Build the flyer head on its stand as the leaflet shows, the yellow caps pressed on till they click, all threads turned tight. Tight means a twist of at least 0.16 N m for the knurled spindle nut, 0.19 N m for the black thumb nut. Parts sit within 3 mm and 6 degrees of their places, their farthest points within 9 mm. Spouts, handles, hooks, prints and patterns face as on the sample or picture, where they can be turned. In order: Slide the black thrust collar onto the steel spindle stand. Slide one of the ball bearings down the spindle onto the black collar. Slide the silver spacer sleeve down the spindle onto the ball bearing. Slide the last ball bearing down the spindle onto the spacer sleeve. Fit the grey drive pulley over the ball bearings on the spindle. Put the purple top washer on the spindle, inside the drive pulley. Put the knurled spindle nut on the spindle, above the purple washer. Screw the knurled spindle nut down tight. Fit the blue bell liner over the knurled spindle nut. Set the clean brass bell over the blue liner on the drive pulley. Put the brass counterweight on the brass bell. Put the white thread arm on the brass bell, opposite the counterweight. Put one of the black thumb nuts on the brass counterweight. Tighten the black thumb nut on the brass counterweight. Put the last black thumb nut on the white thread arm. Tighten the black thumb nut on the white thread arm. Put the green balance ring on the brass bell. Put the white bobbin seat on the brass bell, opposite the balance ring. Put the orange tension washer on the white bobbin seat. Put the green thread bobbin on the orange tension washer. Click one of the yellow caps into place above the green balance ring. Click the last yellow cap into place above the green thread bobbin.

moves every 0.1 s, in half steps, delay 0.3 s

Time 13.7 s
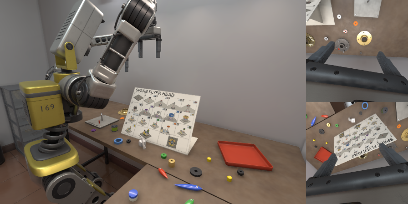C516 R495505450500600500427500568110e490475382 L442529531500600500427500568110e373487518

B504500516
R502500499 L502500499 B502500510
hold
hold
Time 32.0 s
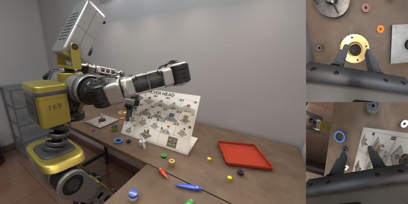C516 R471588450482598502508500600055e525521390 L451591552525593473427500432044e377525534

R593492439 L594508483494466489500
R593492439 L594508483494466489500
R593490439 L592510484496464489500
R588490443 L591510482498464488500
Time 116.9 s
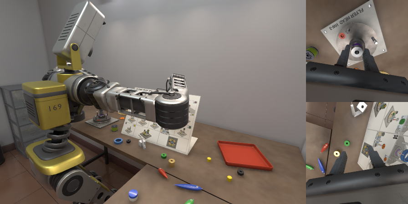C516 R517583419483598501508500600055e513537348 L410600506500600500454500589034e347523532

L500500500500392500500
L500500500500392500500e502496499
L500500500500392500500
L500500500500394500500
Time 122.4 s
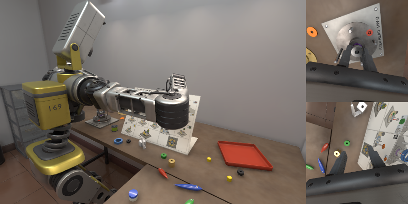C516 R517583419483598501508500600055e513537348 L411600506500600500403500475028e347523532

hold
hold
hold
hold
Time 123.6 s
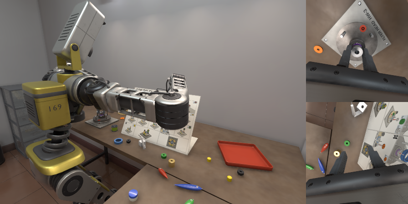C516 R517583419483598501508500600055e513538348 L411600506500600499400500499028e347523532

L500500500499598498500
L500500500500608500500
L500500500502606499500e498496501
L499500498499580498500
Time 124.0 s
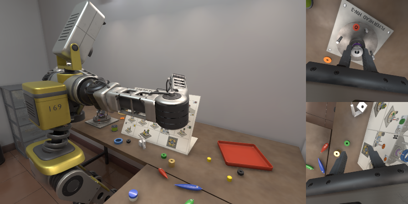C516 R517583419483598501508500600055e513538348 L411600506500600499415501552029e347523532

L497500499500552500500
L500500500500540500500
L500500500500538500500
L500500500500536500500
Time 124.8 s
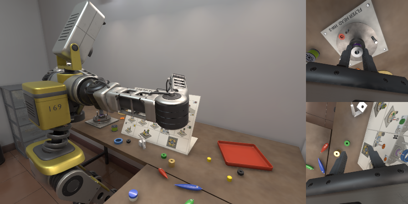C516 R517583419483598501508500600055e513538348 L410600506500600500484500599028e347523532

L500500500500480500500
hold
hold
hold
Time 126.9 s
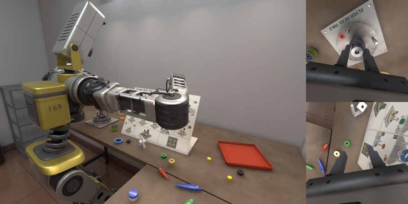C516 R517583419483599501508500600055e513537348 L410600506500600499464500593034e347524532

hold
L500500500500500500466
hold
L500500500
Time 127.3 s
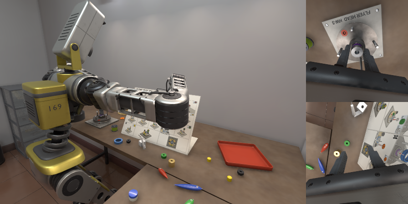C516 R517583419483598501508500600055e513537348 L411600506500600499453500588034e347524532

hold
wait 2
L500500500500524500500
L500500500500548500500
L500500500500556500500
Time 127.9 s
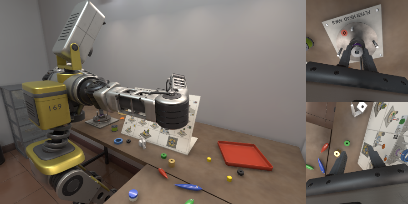C516 R517583419483598501508500600055e513537348 L411600506500600499453500588028e347524532

L500500500500552500500
L500500500500532500500
L500500500500514500500
hold
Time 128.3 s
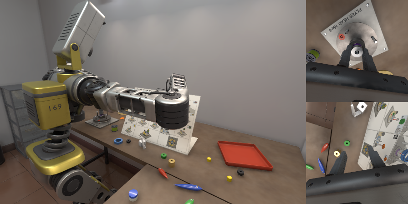C516 R517583419483598501508500600055e513537348 L411600506500600499487501599028e347524532

hold
L500500500500504500510
L500500500500504500507
hold
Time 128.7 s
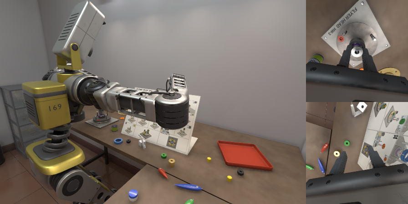C516 R517583419483598501508500600055e513537348 L411600506500600499492501600028e347524532

hold
R494502502500498500508 L500494500500500500500
R480504505501496502500 L500482500e499486496
R460508512499490504500 L494464508500496500500e484482491
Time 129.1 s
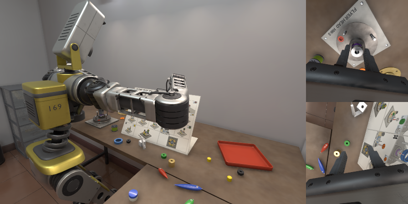C516 R517583419483598501508500600055e513537348 L411600506500600499494500600035e347524532

R437512519499482504500 L484444520500490500500e463486483
R415516524500478506500 L469446540500482500505e437498477
R401520527501474508500 L453468562500472500500e423516471
R396522529499472509500 L443486574500466500500e421532467
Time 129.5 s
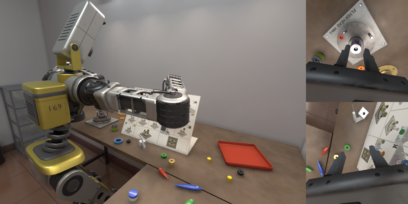C516 R508584421481598499500501600063e514537350 L409592508500600500490500599035e342521530

R396522529499472509500 L440492579500464500500e427534466
R398522528499474509500 L440494579501464502500e440530467
R398522528499474509500 L440494577501464502500
R396522531499472509500 L440494579501464502500
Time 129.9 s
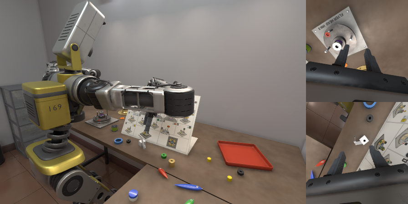C516 R486589428476597494480501598063e520532362 L398587523501600499467501594040e325527523

R396520531499472509500 L440494579503464501500
R410530526498476507500e506496631 L440494577503464501500
R429548522497482505500e497512615 L440492577500464500500
R455554515499488504500e495522578 L442492579500464500500
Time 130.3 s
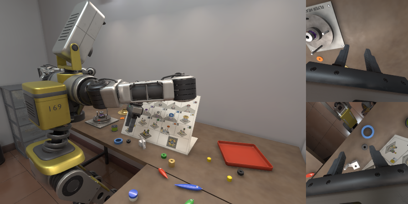C516 R463594434472595487460501591063e526528388 L384586541500600500442500582040e316533517

R480542509e497524535 L441492577501464502500
R497526503 L443492574503466501500
L448492570503468501500
L456496557501474502500
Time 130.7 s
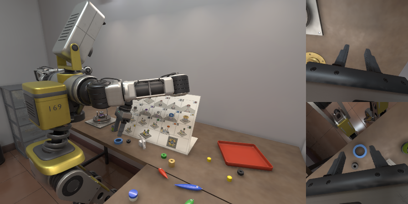C516 R453604437471594482451501587063e525532406 L371584558500600499422501563040e314535515

L471498539500482500500
L484498522502490499500
R500500500
hold
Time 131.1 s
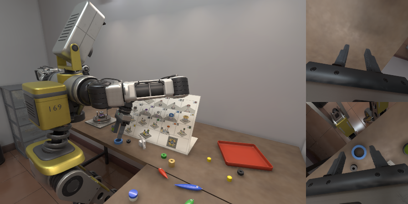C516 R453605437470594483451500587063e525533406 L361583570500600499411501546040e315534516

hold
R500510500 L500500500
R501522502
R501532502
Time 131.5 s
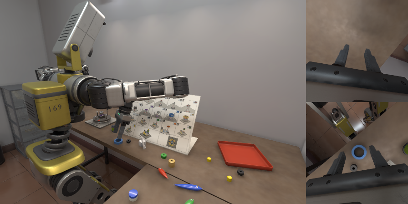C516 R453605437470594483451500587063e525533406 L361583571500600500410500545040e315534516

R501538504
R501534502
R500522500
R500510500
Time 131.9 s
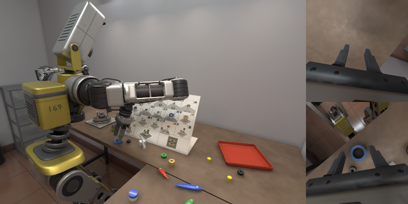C516 R453612437470594483451500587063e525537408 L361583571500600500410500545040e315534516

hold
hold
R500500500500500500460
R500500500500500500460
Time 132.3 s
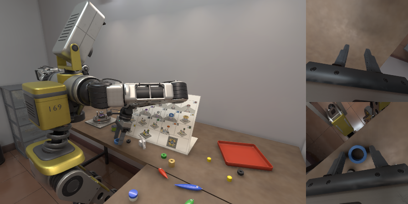C516 R453615437470594483451500587063e525539408 L361583571500600500410500545040e315534516

R500500500500500500460
hold
R500500500500500500460
R500500500500500500490
R500500500500500500490
R500500500500500500490
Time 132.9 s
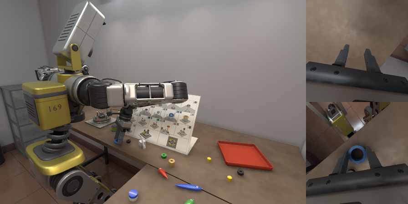C516 R453615437470594483451500587045e525539408 L361583571500600500410500545040e315534516

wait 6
R500488500
R499474503
R493454511500502500500
R483440525500504500500e493458523
R468444549500508500500
R455460572500512500500
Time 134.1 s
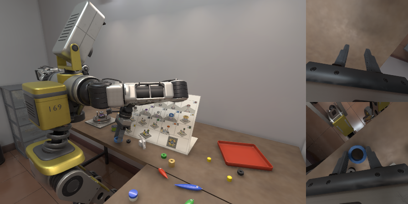C516 R452609438470594483452500588045e525536408 L361583571500600500410500545040e315534516

R446474584498514501500
R445480586501516502500
R445484586501516502500
R445484586502516499500e449490574
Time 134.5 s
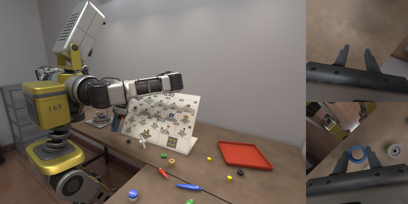C516 R443599452470594485459501591045e519530424 L361583571500600500410500545040e315534516

R445484588502516499500e445488569
R445484588503516501500e446494560
R445484586501516502500
R445484586500516500500
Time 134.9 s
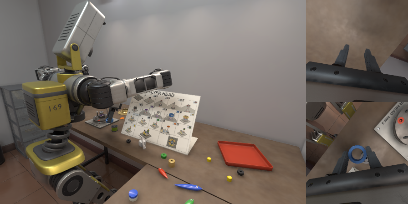C516 R431596472468594489470501595045e508529440 L361583571500600500410500545040e315534516

R445484586502516499500
R447484586502516499500
R452486577500514500500
R459490567501512502500
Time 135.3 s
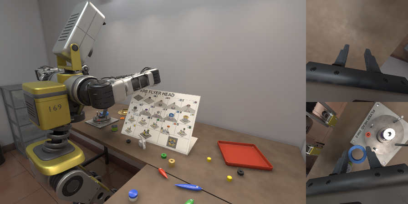C516 R419592491467594493482501598045e494529453 L361583571500600500410500545040e315534516

R475502544503508501500
R488512521
R496512508
hold
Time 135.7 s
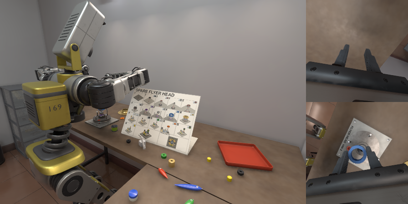C516 R410590505466594496491501600045e482530460 L361583571500600500410500545040e315534516

hold
hold
R501506502
R501512502
R501516502
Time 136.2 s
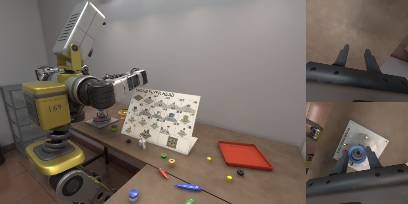C516 R409592506466594496491500600045e481531460 L361583571500600500410500545040e315534516

R500518500
R500516500
R500516500
R500520500
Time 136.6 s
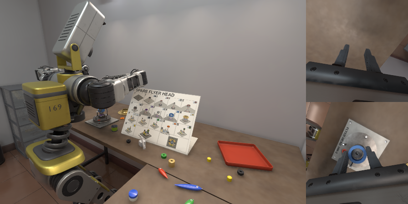C516 R409595506466594496491500600045e481533460 L361583571500600500410500545040e315534516

R500524500
R500522500
R500516500
R500508500
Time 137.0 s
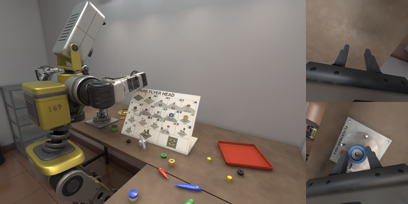C516 R409600506466594496491501600045e481535461 L361583571500600500410500545040e315534516

R500504500
hold
hold
R500500500
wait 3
R500500500500500500510
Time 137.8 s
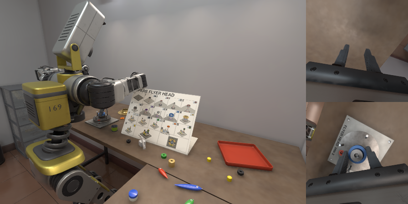C516 R409601506466594496491500600045e481536461 L361583571500600500410500545040e315534516

R500500500500500500507
hold
hold
R500496500 L506500500500498500528
R500486500 L518504496500496500500
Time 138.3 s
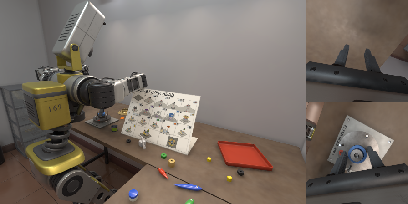C516 R409601506466594497491500600052e481536461 L361583571500600500410500545040e315534516

R504470494 L537508492500494500500
R515448482 L564512489500490500500
R533444466500502500492 L585514484500486500500
R554466442 L600518479500484500500
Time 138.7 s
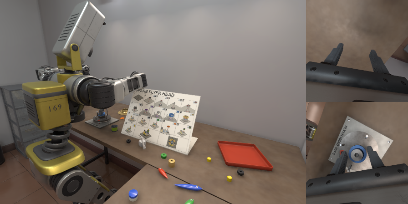C516 R410598506466594496491500600052e482534460 L365584570500600500409500542068e316533517

R569488424500502500500 L607518479500484500500
R574498418498504501500 L609518480500484500500e570474538
R574500418 L609518480499482498500e575478536
R574500418499502498500 L609520478499482498500e580482532
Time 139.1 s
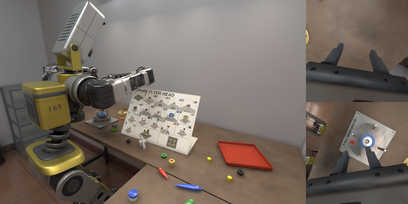C516 R420590494466594498492500600044e496528452 L386587566499600500405499531068e327529525

R576500417499502498500 L609520478500484500500
R576500417498502501500 L607520479502484499500
R576500417498502501500e557498399 L609520478501482497500
R576502419e550498390 L607518479499482498500
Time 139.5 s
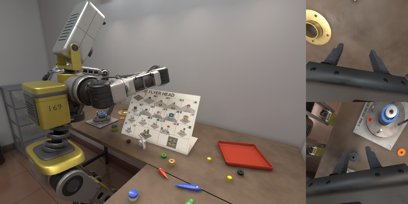C516 R437590476466594498495500600044e512526434 L410592562499600500402499519068e346525532

R576504419499502498500e539506385 L604520482500484500500
R576506419e531512378 L595526483500486500500
R576506419498502501500e520516366 L573528486501488497500
R577506421498502501500e508518360 L538530494501494497500
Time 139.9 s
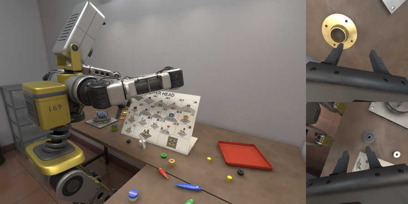C516 R453590458466594499497500600044e524526410 L433596557499600500400499506068e367525535

R577508421 L510524499
R579508423497502499500 L500514500
R579510423
R579512421
